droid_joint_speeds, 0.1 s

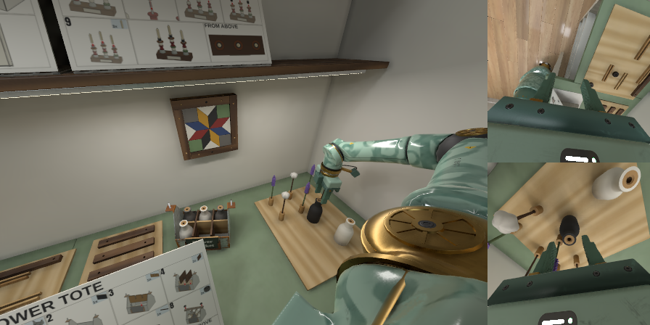R joints 65 99 -89 90 -105 72 -81, 276 -633 957, 1 -1 -100, -77 64 -1, 50. L joints 76 72 -71 89 -132 113 -128, 450 477 1059, 0 0 -100, 96 -29 0, 50. Torso joints 406. Base. Head -42 34. Camera 110 -59 1462, 62 -55 -56, -67 -74 0

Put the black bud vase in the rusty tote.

[-0.12, -0.23, -0.20, -0.26, 0.20, -0.28, 0.00, 0.55, 0.01, -0.01, 0.00, -0.01, -0.01, 0.01, 0.00, 0.55, 0.000, 0.000, 0.000, 0.00, 0.00, 0.00]
